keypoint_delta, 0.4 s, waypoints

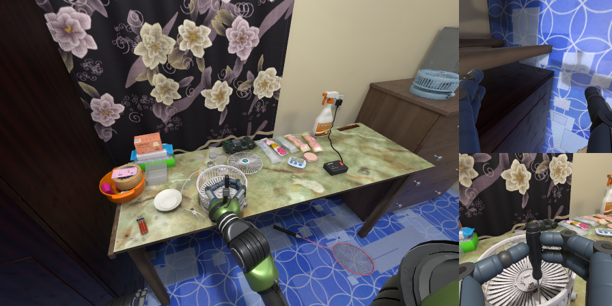R -7 469 462, 7 1 100, 100 -1 -7, 12, tips 0 -15 129, 12 13 130, -12 14 131. L -318 915 215, -14 87 48, 23 50 -83, 126, tips 0 75 145, 12 -74 147, -12 -74 147. Camera 1354, 0 61 80, 100 0 0

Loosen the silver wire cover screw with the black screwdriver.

R446499518632498468602498451t500503499i500498500m500498499 L500500500
